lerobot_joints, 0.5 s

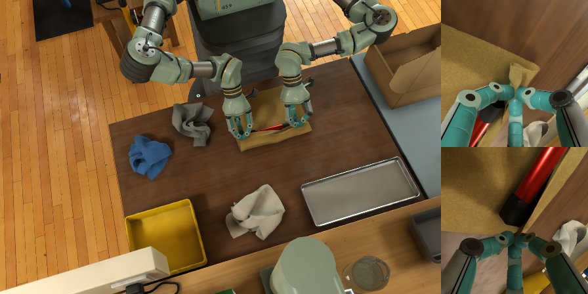R joints 107 25 -126 128 70 -82 140, 502 -113 839, 57 0 -82, 82 0 57, 0, tips 0 -8 147, 3 5 148, -6 4 149. L joints 84 28 -100 123 77 -106 14, 513 84 826, 57 0 -82, 41 87 29, 0, tips 0 7 143, 7 -4 143, -6 -2 142. Torso joints 279. Base. Camera 1037 -252 1953, -42 5 -91, 27 96 -7
{"right_j1.pos": 106.6, "right_j2.pos": 25.1, "right_j3.pos": -126.2, "right_j4.pos": 128.0, "right_j5.pos": 70.4, "right_j6.pos": -82.1, "right_j7.pos": 140.2, "right_grip.pos": 0, "right_thumb_x.pos": 0.0, "right_thumb_y.pos": -8.3, "right_thumb_z.pos": 146.9, "right_index_x.pos": 3.4, "right_index_y.pos": 5.2, "right_index_z.pos": 147.5, "right_middle_x.pos": -6.4, "right_middle_y.pos": 4.0, "right_middle_z.pos": 148.9, "left_j1.pos": 84.2, "left_j2.pos": 27.5, "left_j3.pos": -99.9, "left_j4.pos": 123.0, "left_j5.pos": 77.4, "left_j6.pos": -106.3, "left_j7.pos": 13.8, "left_grip.pos": 0, "left_thumb_x.pos": 0.0, "left_thumb_y.pos": 7.3, "left_thumb_z.pos": 143.0, "left_index_x.pos": 7.1, "left_index_y.pos": -3.9, "left_index_z.pos": 142.8, "left_middle_x.pos": -6.2, "left_middle_y.pos": -1.6, "left_middle_z.pos": 141.7, "t1.pos": 278.8, "forward.pos": 0.0, "left.pos": 0.0, "turn_left.pos": 0.0}

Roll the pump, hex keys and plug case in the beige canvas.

{"right_j1.pos": 106.7, "right_j2.pos": 25.1, "right_j3.pos": -126.2, "right_j4.pos": 128.0, "right_j5.pos": 70.4, "right_j6.pos": -82.1, "right_j7.pos": 140.2, "right_grip.pos": 22, "right_thumb_x.pos": 0.0, "right_thumb_y.pos": 15.5, "right_thumb_z.pos": 131.4, "right_index_x.pos": -24.3, "right_index_y.pos": -13.6, "right_index_z.pos": 121.9, "right_middle_x.pos": 25.3, "right_middle_y.pos": -14.2, "right_middle_z.pos": 121.2, "left_j1.pos": 85.9, "left_j2.pos": 27.4, "left_j3.pos": -100.1, "left_j4.pos": 125.2, "left_j5.pos": 79.8, "left_j6.pos": -108.0, "left_j7.pos": 16.2, "left_grip.pos": 0, "left_thumb_x.pos": 0.0, "left_thumb_y.pos": 3.1, "left_thumb_z.pos": 142.1, "left_index_x.pos": 0.1, "left_index_y.pos": -0.1, "left_index_z.pos": 139.9, "left_middle_x.pos": -1.2, "left_middle_y.pos": -0.7, "left_middle_z.pos": 139.8, "t1.pos": 278.9, "forward.pos": 0.1, "left.pos": 0.0, "turn_left.pos": 0.0}
